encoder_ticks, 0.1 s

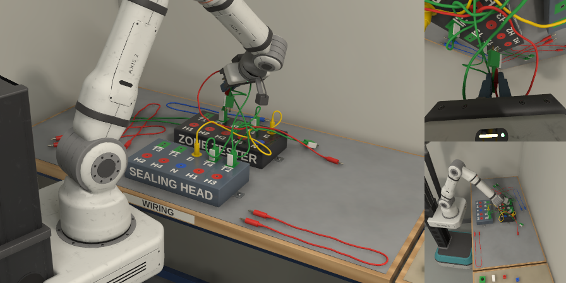R joints 9 20 115 63 60 -124, 561 98 183, 20 75 -63, -96 27 1, 12. Torso joints 481. Base. Camera -632 -1001 805, 65 63 -43, 70 -71 2
2145,2272,3351,2765,2730,642,12,481,0,0,2048

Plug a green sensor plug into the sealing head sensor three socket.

2144,2243,3319,2646,2714,732,0,481,0,0,2048
